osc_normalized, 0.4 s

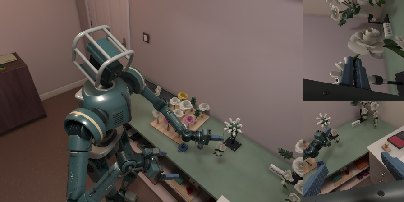R 439 -176 412, 63 58 -51, 68 -73 0, 110. L 637 249 232, 96 27 3, -2 17 -99, 4. Base. Camera 554 -680 1147, -30 73 -61, 92 39 2

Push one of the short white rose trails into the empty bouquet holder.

[0.000, 0.000, 0.000, 0.000, 0.000, 0.000, -1.00, 0.220, 0.020, -0.088, 0.067, -0.016, 0.169, 0.99, 0.000, 0.000, 0.000]
